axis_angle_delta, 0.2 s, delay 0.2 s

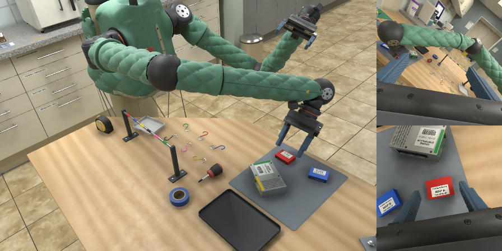R 938 -119 37, -11 -63 -77, -99 17 0, 73. L 772 168 288, 18 -98 -7, -90 -20 39, 110. Camera 1287 -877 749, -60 54 -59, 73 68 -11

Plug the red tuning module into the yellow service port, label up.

right position: 0.0 -0.2 -1.9
left position: 0.0 0.0 0.0; rotation: 0.66 -0.75 0.09 0.1
